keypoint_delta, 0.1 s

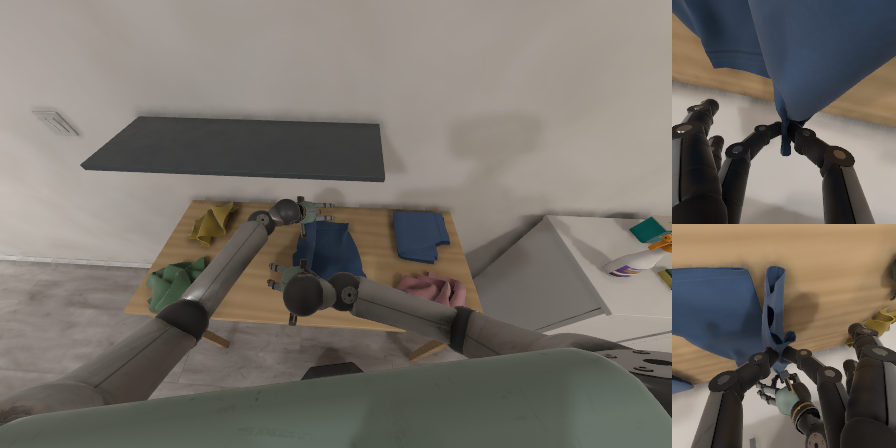R -108 606 278, -21 82 53, -97 -24 -1, 1, tips 0 -14 145, 23 77 146, 0 4 147, -23 78 145. L -92 662 571, 21 74 64, -98 18 11, 0, tips 0 11 145, 23 -78 145, 0 -6 148, -23 -79 145. Base. Head -6 52. Camera 768, 0 79 61, 100 0 0

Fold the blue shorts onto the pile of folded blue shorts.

R495501499497499501506501501t500514494i500500500m500481489r500500500 L497500500497501501506499499t500473484i500500500m500541471r500500500 B501493503 E500499
